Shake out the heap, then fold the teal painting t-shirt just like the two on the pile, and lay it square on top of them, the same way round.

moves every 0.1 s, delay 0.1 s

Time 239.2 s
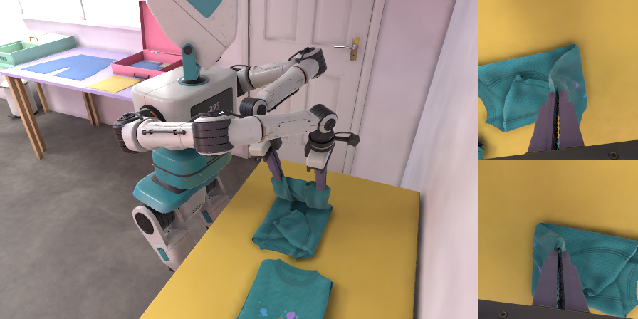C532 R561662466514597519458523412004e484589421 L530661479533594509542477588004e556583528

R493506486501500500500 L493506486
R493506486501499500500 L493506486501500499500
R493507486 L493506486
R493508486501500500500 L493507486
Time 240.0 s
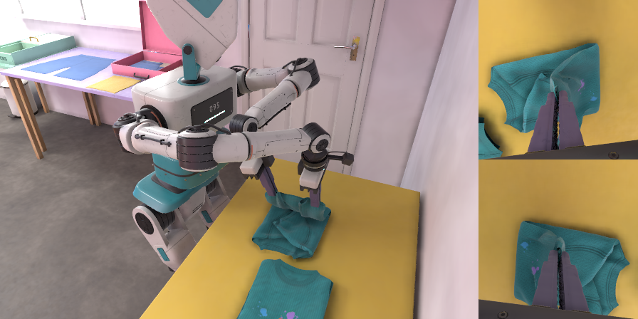C532 R556668454516596521459526413004e476593410 L524667466534593512541474587004e548588515

R495511489501500500500 L494510489
R495511490 L495510490
R495511490501500499500 L495511490
R496511491 L495512490501500500500
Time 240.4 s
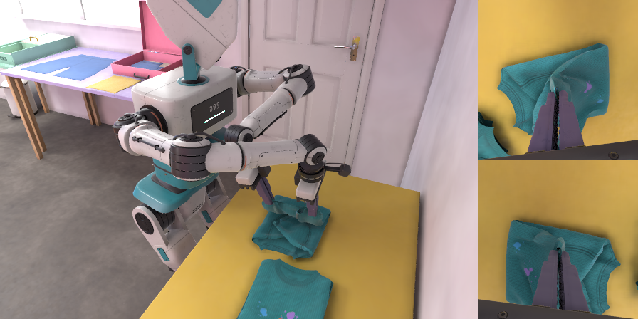C532 R553672449516596522459527413004e473596407 L521672461535593513541473587004e544591509

R496512491 L496512491
R496513491501500500500 L496513492
R496513493 L496513493500500499500
R497513493 L497513493
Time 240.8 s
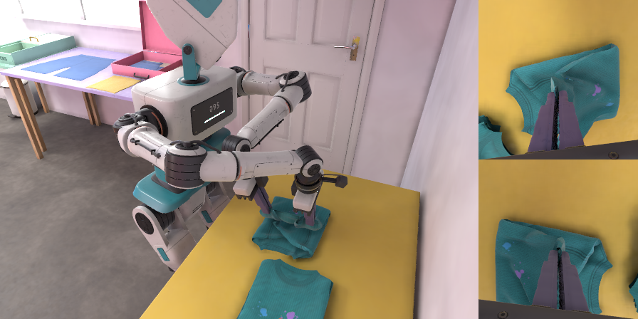C532 R551678445517596523459528413004e471599404 L519677457535593514541472587004e541595505

R498513494 L497513494
R498513495501500499500 L498513495
R498512496 L498512496
R498511497 L498511497501500500500
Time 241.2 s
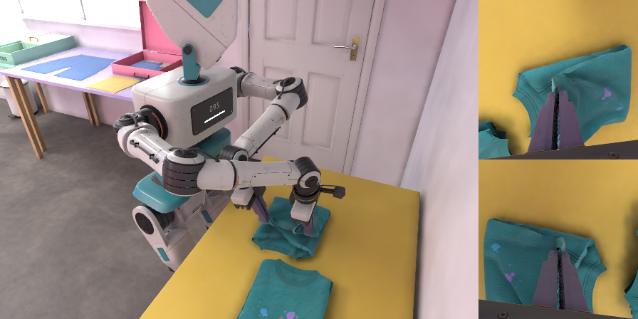C532 R550684442517596524459529413004e469602402 L518683455535592514541471587004e538598502

R499511498 L499511498
R499511498 L499511498
R499511499 L499511499
R500510499 L499510499
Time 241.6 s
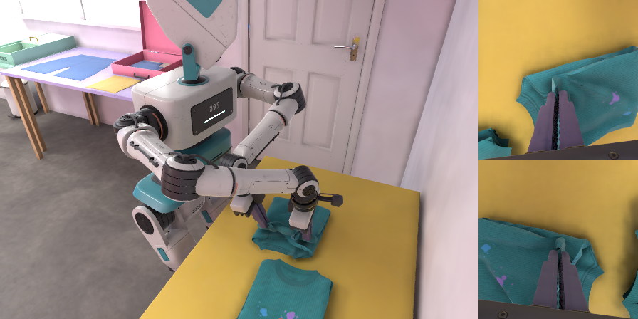C532 R549689441517595525459530414004e469605402 L518688453535592515541471587004e537602500

R500510499 L500510499
R500509499 L500509499
R500506500 L500506500
hold
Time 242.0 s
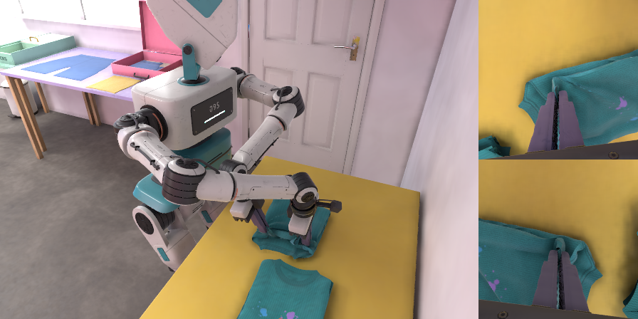C532 R549693441517595524459529414004e469607402 L517693453535592515541471587004e536604500

hold
hold
hold
R499499498 L499499498
R498499496499500500500 L498499497e499505499
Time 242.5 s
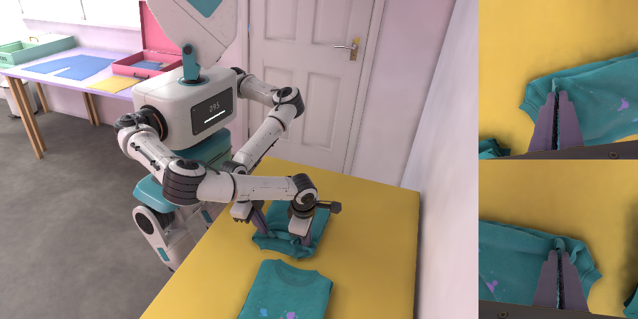C532 R549694441517595524459529413004e469607402 L517693453535592515541471587004e536604500

R498499495e500495500 L498500497499500500500e501507500
R498500495 L499500497e502507501
R498499496500500501500 L498500496e501506501
R498500496 L498500496e500507500
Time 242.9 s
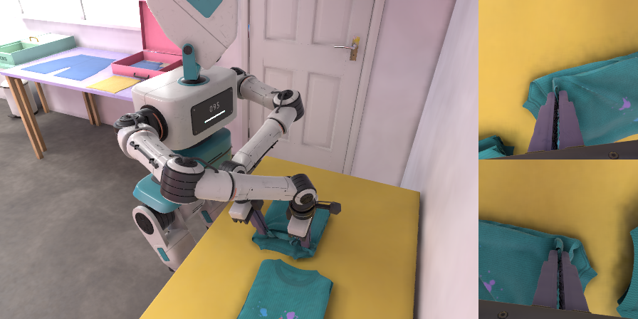C532 R548693439517596523459528413004e469606401 L517693452535593514541472587004e536607499

R499500498 L499500498500500500500
hold
hold
hold
R500499499499500500510 L500500500499500501510
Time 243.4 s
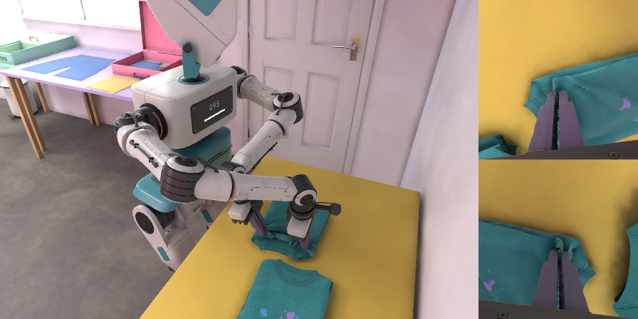C532 R548693438516596523459528413004e469605401 L516693451535593513541472587004e536609499

R500499498498500500505 L500500499499500501505
R499500499 L500499499499500500500
R499500499499500501509 L499499498499500500507
R499499497 L499500498499500501497
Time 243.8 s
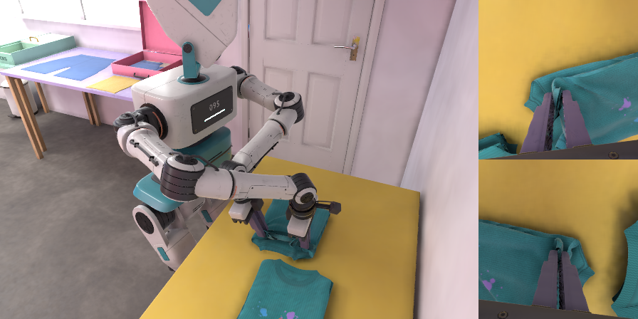C532 R548693437516596521459526413011e469605401 L516693450534593512541474587014e537609500

R499499497499500501509 L499500497499500501504
R498500497 L499500497499500501500
R498500497499500501514 L498500497499500500514
R498500497498500501500 L498500497498500500500
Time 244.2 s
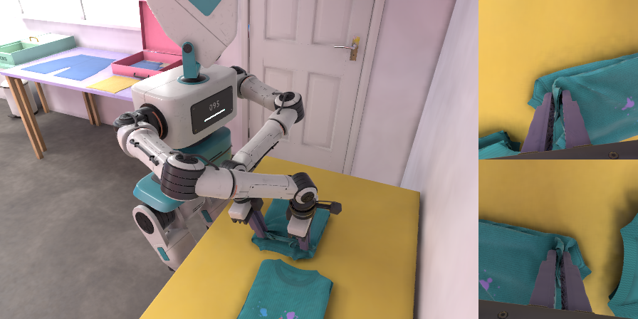C532 R547693436515597520459525412008e469604402 L516693449533594510541476588011e537609500

R499500497 L498500497498500501500
R499500496498500500500 L499500496498500501500
R498500494498500501500 L498500494498500501500
R497500494498500501500 L496500493498500501500
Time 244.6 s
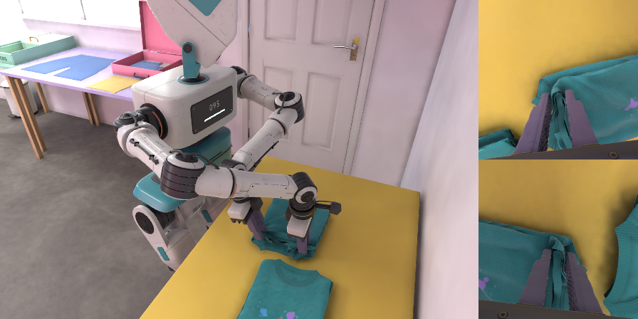C532 R547693435514597518459522412022e469603402 L515693448532594508542478588022e537608500

R497500494497500501500 L496500492498500501500
R496500493497500501500 L496500492497500501500
R496501492498500502500 L496500492497500501500
R496501492498501502500 L496501492498500502500
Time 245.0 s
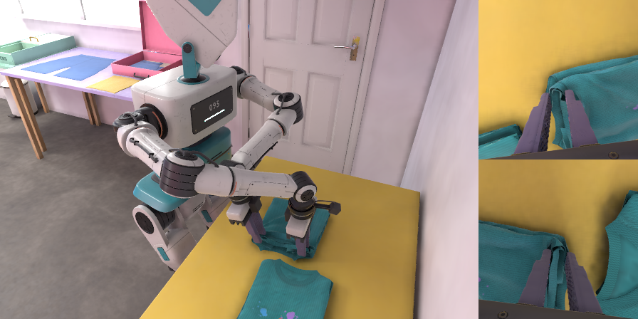C532 R545693432513598514458518411022e469602402 L513693444531595504542482589022e536609499

R496500493497500501500 L496501493498500502500
R497500494497500501500 L497500495497500501500
R498499494498500501506 L498499496497501501506
R498497495498500501500 L499496498498500501500
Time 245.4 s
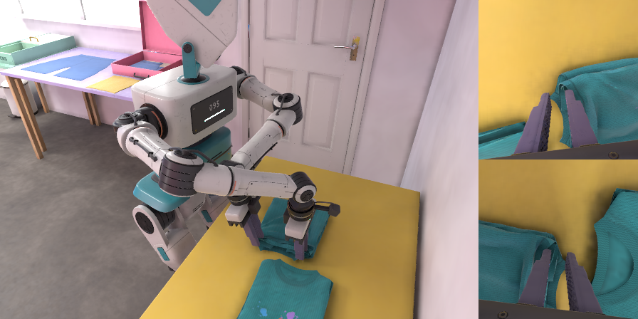C532 R544693428510599510458513410022e469601402 L512693441529596501542486590022e536609499

R498493496498500501510 L500493499498500501510
R499488497498500501500 L499488500498500501500
R500482497498500501508 L499482501498500501504
R500477497498500501500 L499477502498500501500
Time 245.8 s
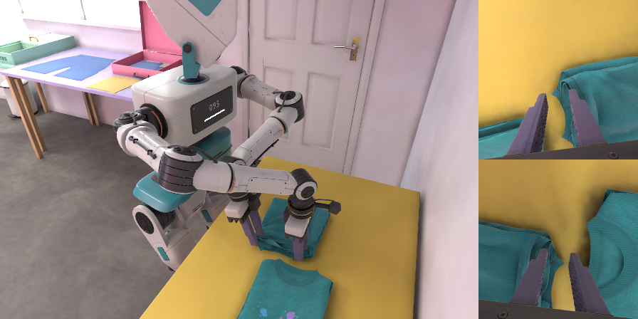C532 R543690427509599507457510410032e468599402 L511690441527596498542490590032e538607500

R500474497498500501504 L499474502498500501504
R501472497498500501500 L499472503498500501500
R501473497498500501500 L500473504498500501500
R500483498 L501483503
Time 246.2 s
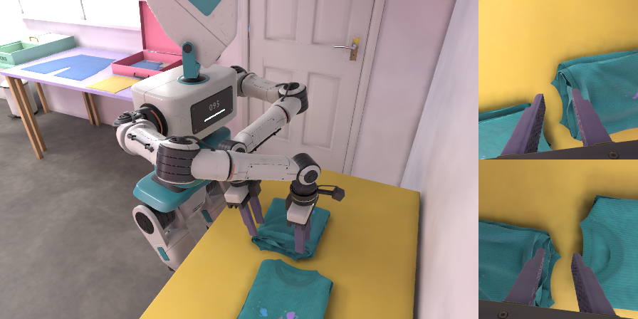C532 R543679425508600504457507410040e468593403 L511678442526596494543494590040e540601503

R500494500499500501500
R500500500 L500500499
hold
hold
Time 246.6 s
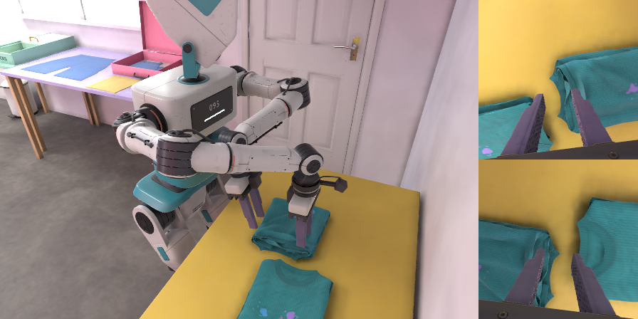C532 R543674425507600502457505410040e468591403 L511674442526596493543495590040e542599504

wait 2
L501500501 B500500499
R499500499 B500500497
R498500498 L500500501500499500500 B500500495
R497500497500501500500 L501500501 B501500494
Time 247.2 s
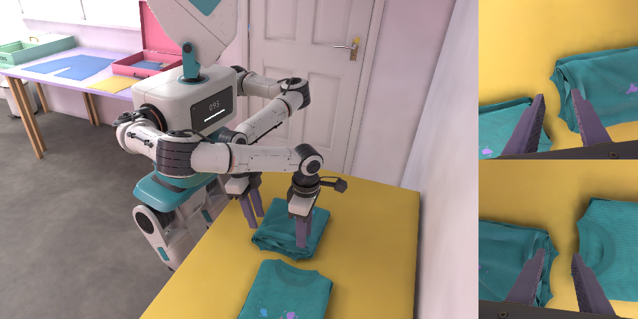C532 R543674424507600502457505410040e467591403 L511674442525596493543495590040e542599504

R498500497 L502500502 B501500493
R499500498 L503500503500499500500 B501500491
R498500498500501500500 L503500504500498500500 B501500490
R497500498 L504500504500498500500 B501500489
